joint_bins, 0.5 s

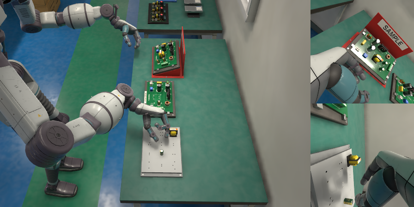R joints 66 41 -94 105 -9 -85 46, 674 -226 77, 34 -73 -60, 93 37 7, 13, tips 21 35 153, 23 82 154, 8 54 92. L joints -10 30 24 106 76 -58 43, 492 427 102, 27 -87 -41, -78 -45 44, 30, tips 22 -33 153, 30 -83 154, 6 -83 154. Torso joints 546. Base. Camera 669 -1013 1122, -2 69 -73, 100 4 1

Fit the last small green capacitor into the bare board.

122 131 129 113 125 130 135 27 128 128 128 128 128 128 128 128 128 128 128 128 128 128 128 128 65 128 128 128 128 128 128 128 128 128 128 128 128 128
